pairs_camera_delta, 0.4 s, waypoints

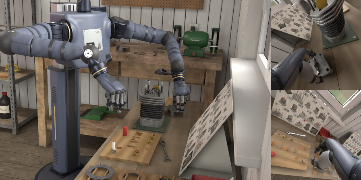R -74 71 1258, -4 96 29, 88 17 -45, 10, tips 15 29 124, 15 64 125, 7 44 74, -10 40 66, -21 39 60. L 215 90 1747, -4 96 29, -16 -29 94, 77, tips 15 -2 125, 23 -94 126, 6 -94 125, -10 -41 59, -21 -40 53. Base. Camera 608, 4 -96 -29

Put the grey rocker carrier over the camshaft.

R: position x=+0 y=+0 z=+0 thumb thumb_x=+0 thumb_y=-1 thumb_z=+0 index index_x=+0 index_y=+0 index_z=+0 middle middle_x=-1 middle_y=+0 middle_z=-1 ring ring_x=+0 ring_y=+0 ring_z=+0 little little_x=-1 little_y=+1 little_z=-1 | L: position x=-1 y=-22 z=-10 rotation rx=-0.1 ry=-0.9 rz=-0.5 grip=-15 thumb thumb_x=+1 thumb_y=-29 thumb_z=-1 index index_x=-1 index_y=+15 index_z=+1 middle middle_x=+0 middle_y=+16 middle_z=-1 ring ring_x=+0 ring_y=-1 ring_z=-2 little little_x=+0 little_y=-1 little_z=-2 | base forward=+0 left=+0 turn_left=+0.0
